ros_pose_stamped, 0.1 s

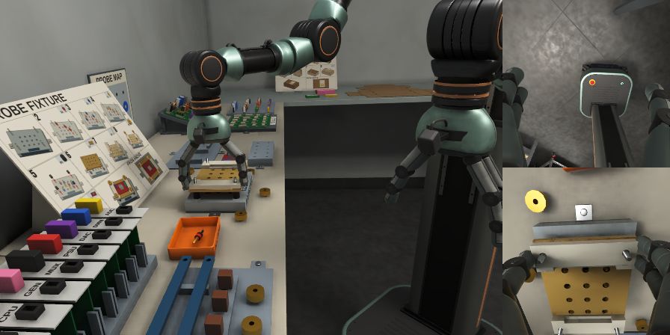R 591 -242 66, 0 2 -100, 74 -67 -1, 107, tips 0 -65 145, 12 60 147, -12 59 147. L 484 183 114, 0 0 -100, 0 -100 0, 126, tips 0 75 145, 12 -74 147, -12 -74 147. Base. Camera 941 364 348, -56 -75 -35, -79 61 -5
right_pose: {position: {x: 0.5906, y: -0.2419, z: 0.0661}, orientation: {x: -0.915, y: -0.403, z: -0.006, w: 0.011}}
right_gripper: {position: 0.1070}
right_thumb: {thumb_x: 0.0000, thumb_y: -0.0645, thumb_z: 0.1455}
right_index: {index_x: 0.0115, index_y: 0.0597, index_z: 0.1468}
right_middle: {middle_x: -0.0115, middle_y: 0.0594, middle_z: 0.1470}
left_pose: {position: {x: 0.4838, y: 0.1826, z: 0.1139}, orientation: {x: 1.000, y: 0.000, z: -0.001, w: 0.000}}
left_gripper: {position: 0.1261}
left_thumb: {thumb_x: 0.0000, thumb_y: 0.0751, thumb_z: 0.1454}
left_index: {index_x: 0.0115, index_y: -0.0741, index_z: 0.1465}
left_middle: {middle_x: -0.0115, middle_y: -0.0741, middle_z: 0.1465}
base: {forward: 0.0000, left: 0.0000, turn_left: 0.000}

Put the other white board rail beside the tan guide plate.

right_pose: {position: {x: 0.5905, y: -0.2417, z: 0.0658}, orientation: {x: -0.915, y: -0.404, z: -0.006, w: 0.011}}
right_gripper: {position: 0.1131}
right_thumb: {thumb_x: 0.0000, thumb_y: -0.0687, thumb_z: 0.1454}
right_index: {index_x: 0.0115, index_y: 0.0634, index_z: 0.1468}
right_middle: {middle_x: -0.0115, middle_y: 0.0631, middle_z: 0.1470}
left_pose: {position: {x: 0.4841, y: 0.1826, z: 0.1140}, orientation: {x: 1.000, y: 0.000, z: 0.000, w: 0.000}}
base: {forward: -0.0001, left: 0.0001, turn_left: 0.000}
